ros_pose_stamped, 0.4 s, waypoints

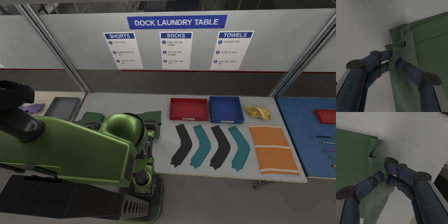R 378 -188 181, -5 -2 -100, -94 -34 6, 0, tips 0 -17 143, 12 -3 143, -12 -3 145. L 381 210 96, -7 2 -100, 94 -34 -7, 1, tips 0 11 145, 12 -7 147, -12 -7 147. Base. Camera -121 -406 1248, 55 9 -83, 8 -100 -5
right_pose: {position: {x: 0.3776, y: -0.1883, z: 0.1812}, orientation: {x: 0.818, y: -0.575, z: -0.017, w: 0.022}}
right_gripper: {position: 0.0000}
right_thumb: {thumb_x: 0.0000, thumb_y: -0.0169, thumb_z: 0.1427}
right_index: {index_x: 0.0115, index_y: -0.0034, index_z: 0.1434}
right_middle: {middle_x: -0.0115, middle_y: -0.0030, middle_z: 0.1445}
left_pose: {position: {x: 0.3814, y: 0.2103, z: 0.0960}, orientation: {x: -0.817, y: -0.575, z: 0.021, w: 0.029}}
left_gripper: {position: 0.0012}
left_thumb: {thumb_x: 0.0000, thumb_y: 0.0112, thumb_z: 0.1454}
left_index: {index_x: 0.0115, index_y: -0.0074, index_z: 0.1466}
left_middle: {middle_x: -0.0115, middle_y: -0.0068, middle_z: 0.1468}
base: {forward: 0.0000, left: 0.0000, turn_left: 0.000}

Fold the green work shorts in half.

right_pose: {position: {x: 0.4078, y: -0.1874, z: 0.1459}, orientation: {x: 0.817, y: -0.575, z: -0.025, w: 0.035}}
right_thumb: {thumb_x: 0.0000, thumb_y: 0.0015, thumb_z: 0.1343}
right_index: {index_x: 0.0115, index_y: -0.0157, index_z: 0.1361}
right_middle: {middle_x: -0.0115, middle_y: -0.0183, middle_z: 0.1355}
left_pose: {position: {x: 0.3987, y: 0.2101, z: 0.0844}, orientation: {x: -0.816, y: -0.575, z: 0.028, w: 0.043}}
left_gripper: {position: 0.0000}
left_thumb: {thumb_x: 0.0000, thumb_y: -0.0149, thumb_z: 0.1306}
left_index: {index_x: 0.0115, index_y: 0.0129, index_z: 0.1363}
left_middle: {middle_x: -0.0115, middle_y: 0.0143, middle_z: 0.1361}
base: {forward: -0.0001, left: 0.0000, turn_left: 0.000}
